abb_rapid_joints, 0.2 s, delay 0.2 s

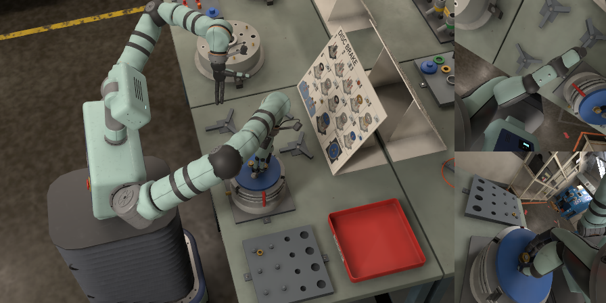R joints 131 38 -113 75 -104 144 -52, 496 -130 1028, 0 0 -100, -70 -71 0, 25, tips 13 20 104, 18 58 105, 3 58 105. L joints 113 78 -74 109 -71 100 -69, 419 112 1112, -21 -89 -41, 9 -44 89, 71, tips 101 -4 42, 19 -89 104, 4 -85 108. Torso joints 181. Base. Camera 246 -1158 2545, 8 59 -80, 97 -23 -7
T_ROB_R: MoveAbsJ [131.4,37.7,-112.7,75.4,-103.7,144.3,-52.3], vmax, fine, tool0;
T_ROB_R: g_MoveTo 24.9;
T_ROB_R: Set_thumb [12.7,20.2,104.2];
T_ROB_R: Set_index [17.9,57.8,105.2];
T_ROB_R: Set_middle [3.1,57.6,105.1];
T_ROB_L: MoveAbsJ [113.0,78.2,-73.9,108.6,-71.2,99.8,-69.1], vmax, fine, tool0;
T_ROB_L: g_MoveTo 71.2;
T_ROB_L: Set_thumb [100.8,-3.5,42.3];
T_ROB_L: Set_index [19.2,-89.4,104.0];
T_ROB_L: Set_middle [3.9,-85.4,107.8];
Set_torso [181.1];
Set_base [0.0,0.0,0.0];

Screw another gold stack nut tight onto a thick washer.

T_ROB_R: MoveAbsJ [131.2,37.7,-112.7,75.0,-103.4,144.7,-51.4], vmax, fine, tool0;
T_ROB_R: g_MoveTo 8.6;
T_ROB_R: Set_thumb [12.7,30.2,104.2];
T_ROB_R: Set_index [17.9,51.9,105.3];
T_ROB_R: Set_middle [3.1,51.6,105.2];
T_ROB_L: g_MoveTo 71.5;
T_ROB_L: Set_thumb [101.0,-3.7,42.1];
T_ROB_L: Set_index [19.1,-89.9,104.0];
T_ROB_L: Set_middle [3.8,-86.2,107.1];
Set_base [0.2,0.0,0.0];
